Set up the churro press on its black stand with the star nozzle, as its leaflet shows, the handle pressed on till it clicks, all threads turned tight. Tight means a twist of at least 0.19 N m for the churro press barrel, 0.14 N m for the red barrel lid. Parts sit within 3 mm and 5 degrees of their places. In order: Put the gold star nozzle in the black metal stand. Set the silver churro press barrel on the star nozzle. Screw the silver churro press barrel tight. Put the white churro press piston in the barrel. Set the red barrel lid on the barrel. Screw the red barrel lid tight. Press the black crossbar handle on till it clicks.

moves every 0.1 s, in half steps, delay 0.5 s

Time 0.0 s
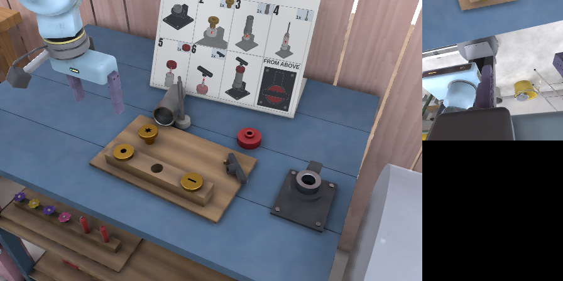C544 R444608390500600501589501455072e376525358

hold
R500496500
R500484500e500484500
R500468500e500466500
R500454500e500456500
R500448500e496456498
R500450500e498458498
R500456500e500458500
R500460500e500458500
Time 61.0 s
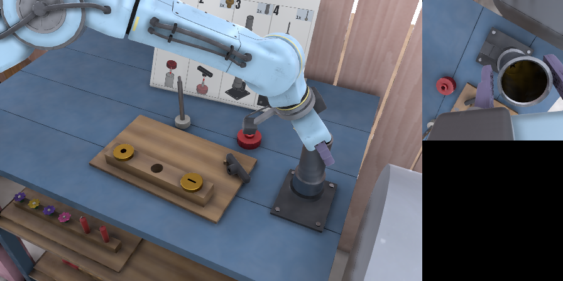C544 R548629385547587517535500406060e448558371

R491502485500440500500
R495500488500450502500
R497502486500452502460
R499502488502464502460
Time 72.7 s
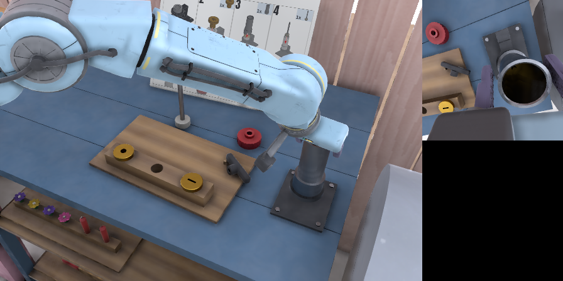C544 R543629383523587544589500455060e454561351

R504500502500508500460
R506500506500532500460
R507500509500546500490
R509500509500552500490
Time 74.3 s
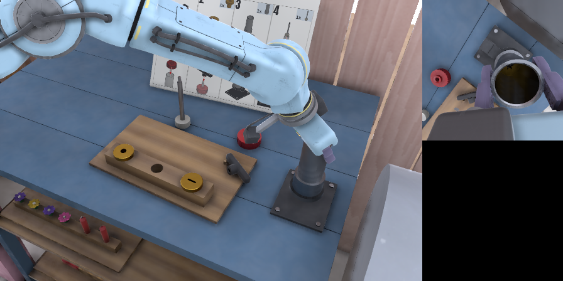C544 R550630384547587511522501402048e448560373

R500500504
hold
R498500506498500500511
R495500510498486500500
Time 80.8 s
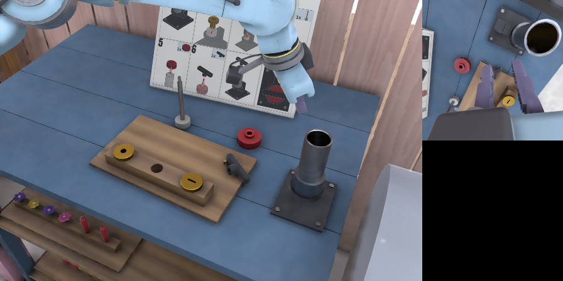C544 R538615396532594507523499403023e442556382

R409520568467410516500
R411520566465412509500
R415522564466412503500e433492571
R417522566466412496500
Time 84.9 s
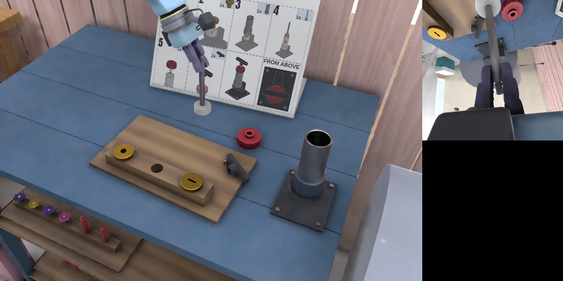C544 R498617426541587472556500583010e413539403

R580438422500488500500
R582454418500488498500
R586474416500488498500
R586496416498488500500
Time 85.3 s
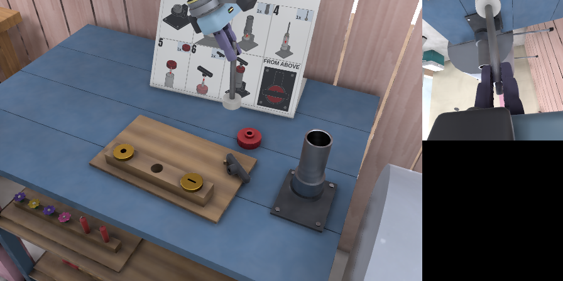C544 R516598409544586476548500588010e423533386

R578512421500490500500
R556516442500492498500
R537512463500494498500
R517506487
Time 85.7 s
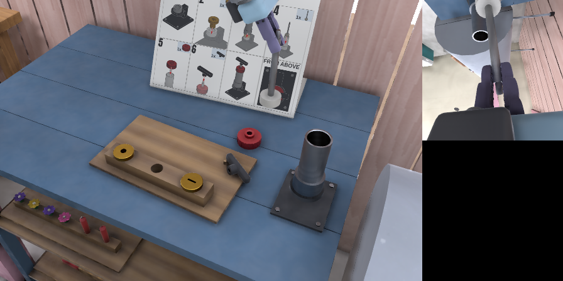C544 R531587394546586480540500592010e431535377

R504504496
hold
hold
hold
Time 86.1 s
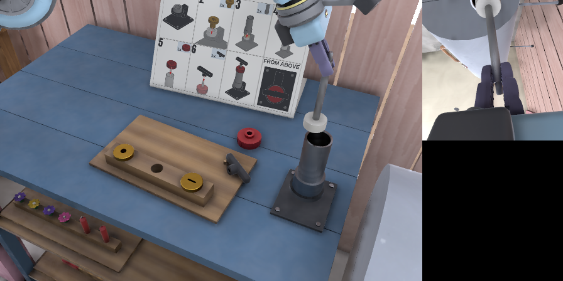C544 R548589376548586484533500595010e445548365

hold
R496504502
R494510504
R496514502
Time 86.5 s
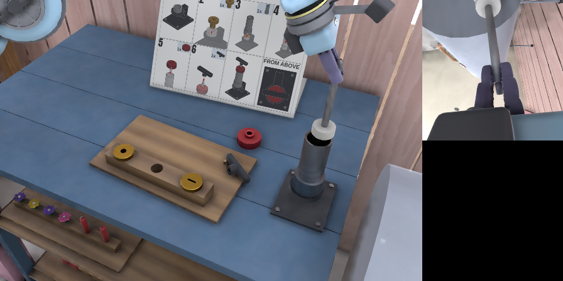C544 R549589376548586484532500595010e445549365

R500514500
R500520500
R500526500
R500542502
R500558500
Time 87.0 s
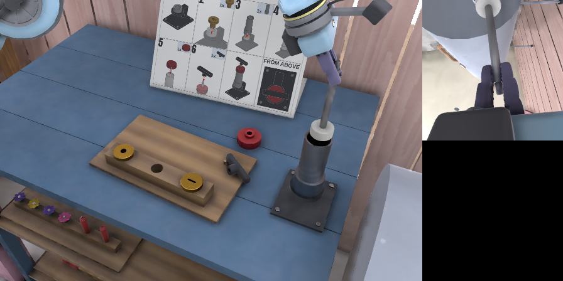C544 R549591376548586484532500595010e445548365

R500568500
R500570500
R500568502
R500558502
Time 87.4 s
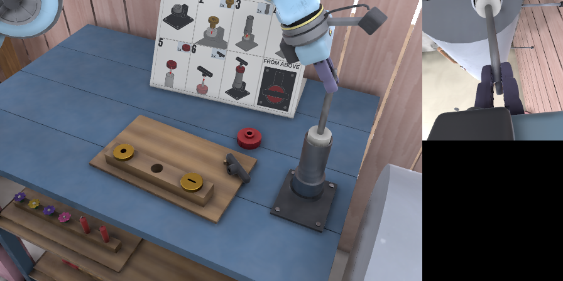C544 R548595376548586484532500595010e445548365

R500540500
R500524500
R500512500
hold
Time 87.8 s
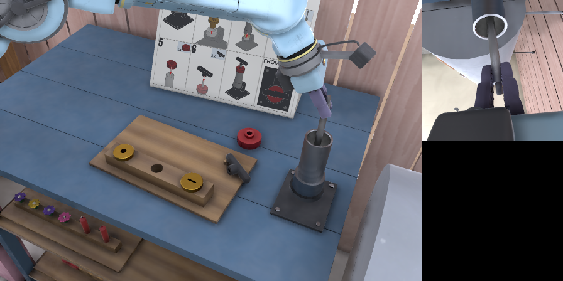C544 R549609376548586484532500595010e446550366

hold
R498504496500500502513
R499500492
hold
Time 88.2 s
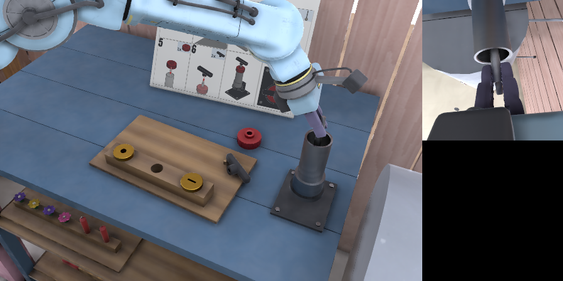C544 R549618376548586484532500595010e447553367

hold
R498500500
hold
hold
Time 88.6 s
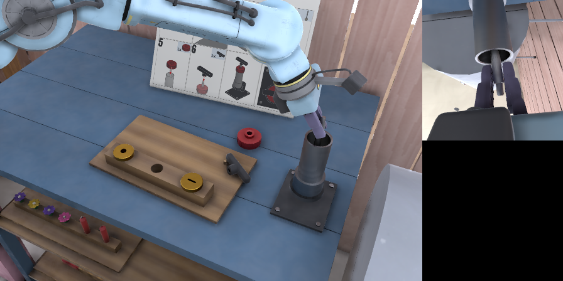C544 R548618375548586484532500595017e447553367

hold
R500484500e496494506
R500464500
R500436502500502500500
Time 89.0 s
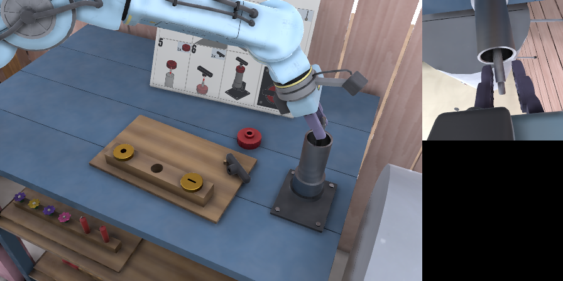C544 R548618375548586484532500595024e447553366

R496426506502508502540
R482466523505528510540
R467520544511552521540
R457556563516568525535
R449570572526576522500
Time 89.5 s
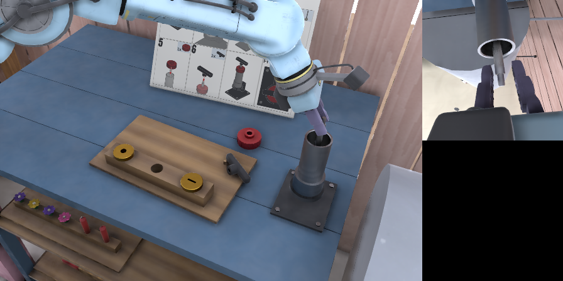C544 R548613375548586484532500595024e446550366

R444582578533584518500
R446588582537588519500
R448588582539586517500
R448584582539586515500
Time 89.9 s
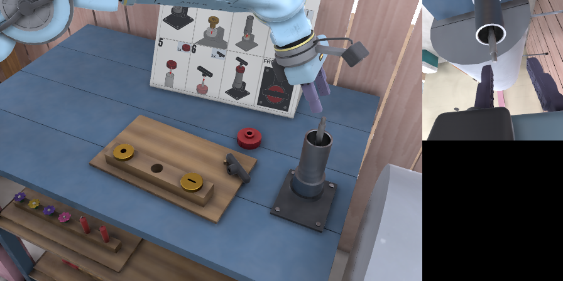C544 R543609381533592478556499583055e448560373

R450578583537584509500
R459570573532574500500
R463562565531568494500
R467560566529566490500e469466534
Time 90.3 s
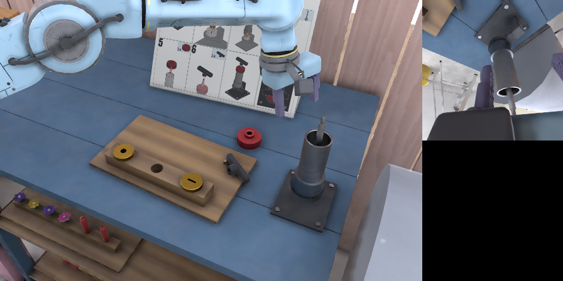C544 R533624397511599487591495540070e450571377

R470558560527566486500
R474550552521558486500
R481538537515542487500
R490524523509526491500
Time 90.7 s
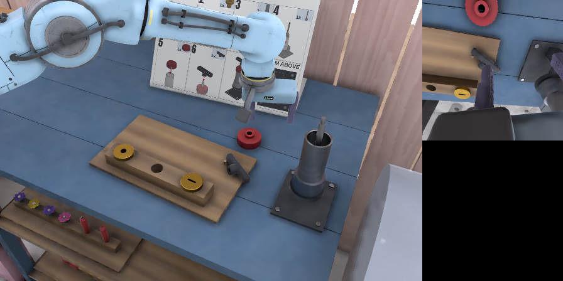C544 R523641414503599511598499480070e448568381

R495510510
hold
hold
R504512504
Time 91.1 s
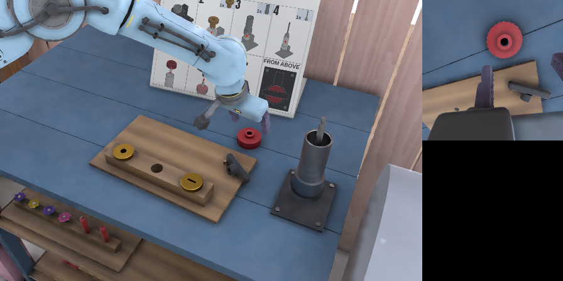C544 R516654427520595525577500437070e441562389

R509526509
R515542513
R517548513
R513544511
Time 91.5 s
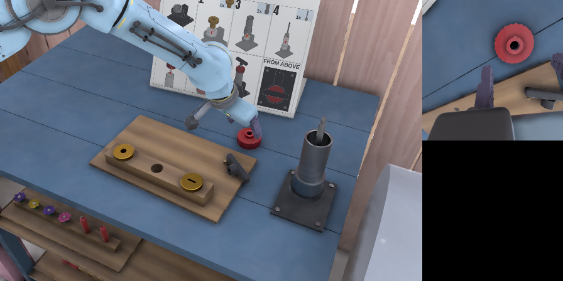C544 R515657430527593525569500428070e439562392

R509532509502500500460
R508518503502500500460
R508508495500500500460
R506502494500500500460
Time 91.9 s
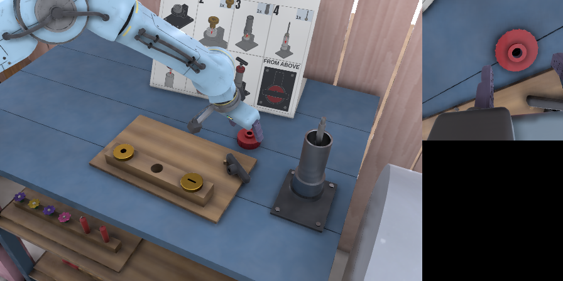C544 R517662431527593525570500428070e441568393

R502502498500500500490
R500502500500500500490
R500502500500500500490
hold
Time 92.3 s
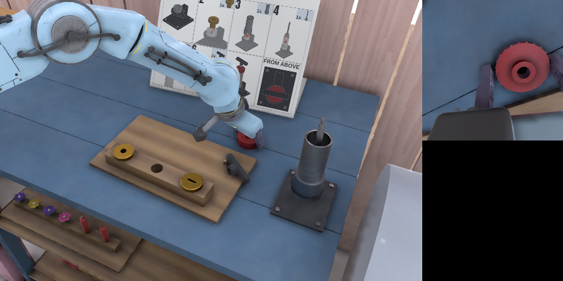C544 R519669433527593526570500428057e444577393

hold
R500486500
R500466498
R505434486500498500500
R512412473500496500500
R521400455500494500500
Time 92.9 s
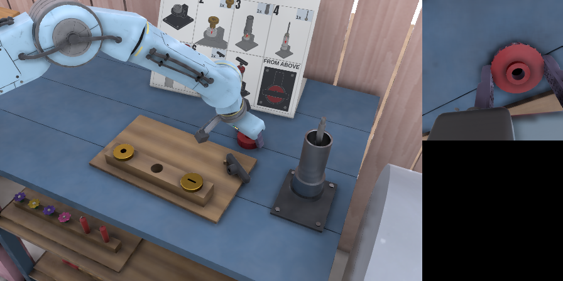C544 R520669432527593526570500428056e444577393

R524396444498490500500
R524398440498490500500
R526396440500490500500e497450458
R526398440500490502500
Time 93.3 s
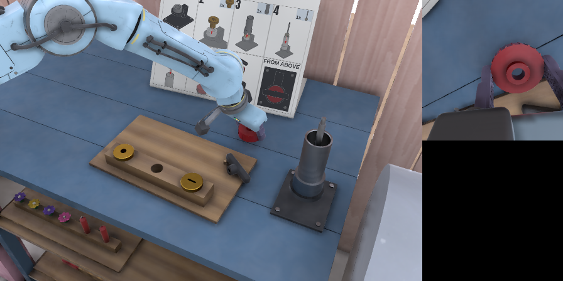C544 R521657429526593527571500429056e443567390

R527396438500490502500
R527396438500490500500
R527398438500490500500
R529408430500490500500
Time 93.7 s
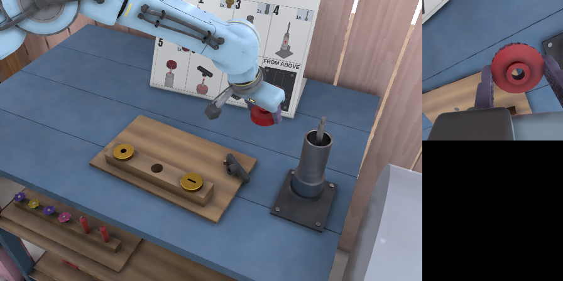C544 R526637418525593528575500434056e443557382

R534422420500490500500
R539456411500488502500
R538492413500488502500
R531514434500492500500
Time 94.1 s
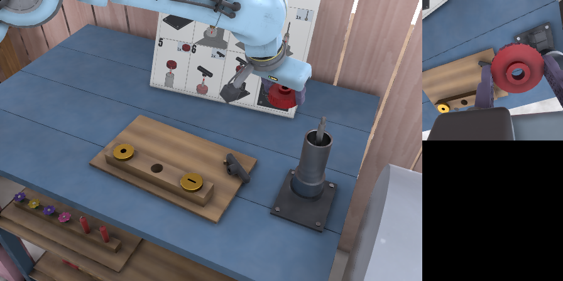C544 R532612403522593529580500440056e443548370

R517518461
R505512484500498500500
hold
hold
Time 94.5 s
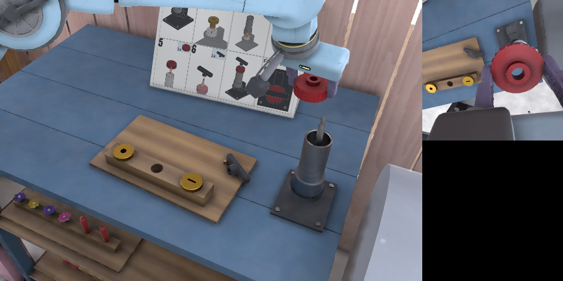C544 R539601387520593531585500447056e447550361

R500500500
hold
R502506506
R501512512
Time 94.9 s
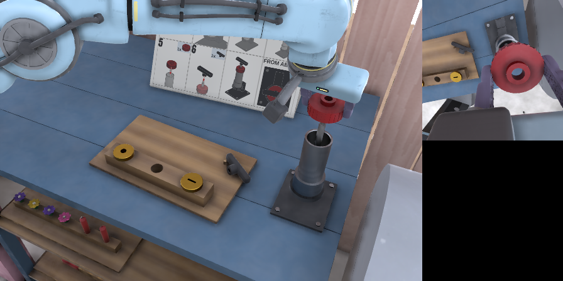C544 R542604380519593531586500449056e451556355

R501524512
R502532504
R500532500
R500528500
R500524500
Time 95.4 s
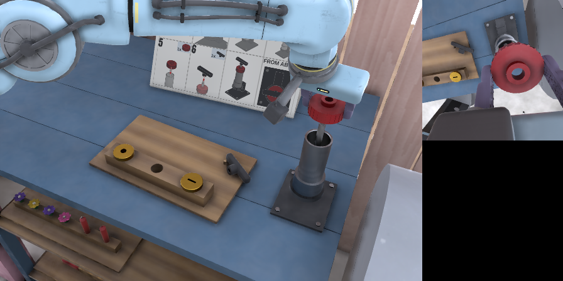C544 R542604380519593531586500449056e452557355

R500522500
R500518500
R500516500
R500520500
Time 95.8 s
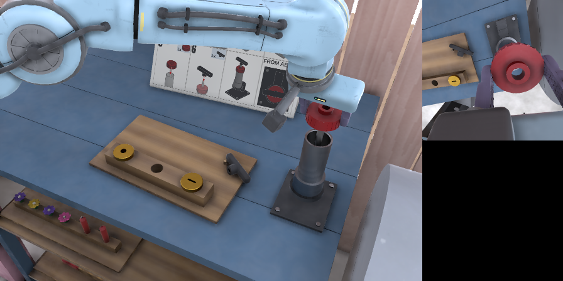C544 R542610381518593531586500449056e452558356

R500522500
R500524500
R500524500
R500516500
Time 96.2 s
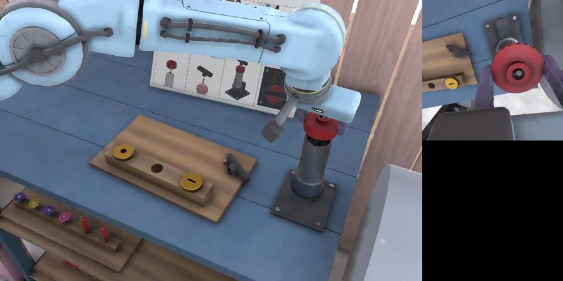C544 R542615381519593531586500449056e452559356

R500506500502500500500
hold
hold
R505504508500536500500
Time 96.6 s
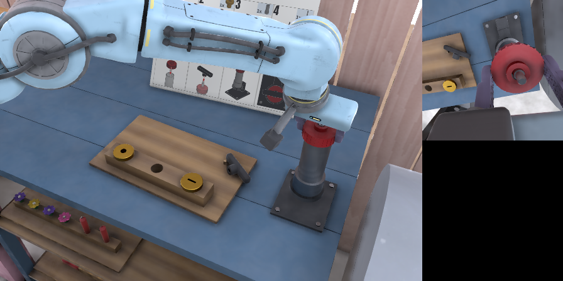C544 R542620381519593531586500449056e453560356

R513502515500572500500
R517502515500586500500
R519500511500586500500
R521500510500586500500
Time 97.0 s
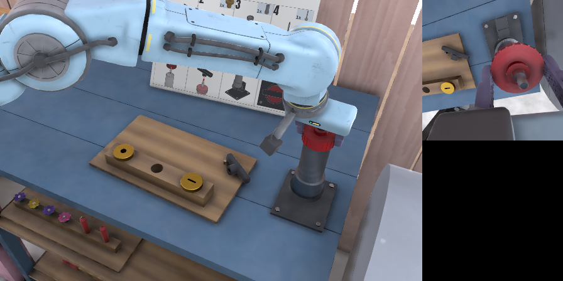C544 R542621381519593532586500449056e453560356

R520500505500578498500
R518500503500568498500
R516498501500562498500
R516498499500560498514
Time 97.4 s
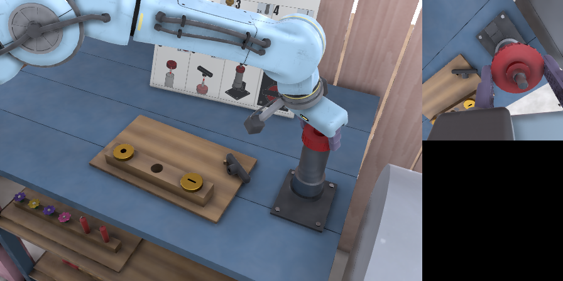C544 R546621384533593516544500410056e449558367

R510498503498534498500
R502498506498496498500
R491498507500462496500
R483500507500438496500e474428502
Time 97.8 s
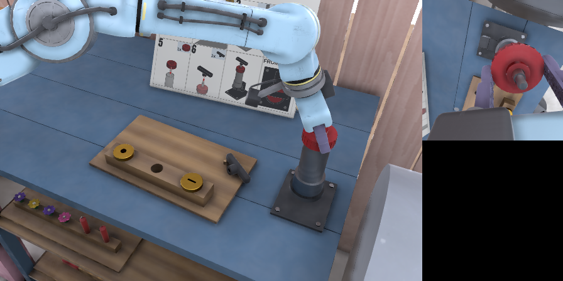C544 R549621384537593499497500400056e449564374

R477500506500428496500e479430484
R476500500502424494500e489436459
R476500494502420494500
R477498488502418494500
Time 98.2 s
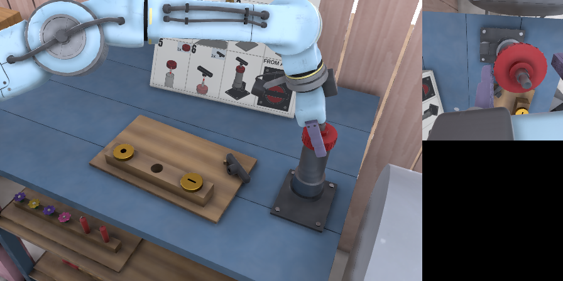C544 R550621385538592496489500401070e450568376

R481498487504418496500
R483498483506418496500
R488500479506422498500
R493502481504438498500
